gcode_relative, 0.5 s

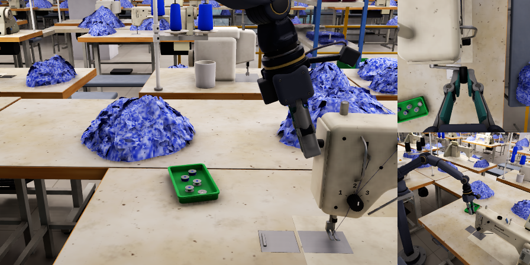R 690 233 215, 34 -1 -94, 1 -100 1, 12. Camera 540 -390 462, -4 94 -34, 100 4 -1

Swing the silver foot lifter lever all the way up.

G91 G1 X0.0 Y0.0 Z0.0 A0.0 B0.0 C0.0 S28.7
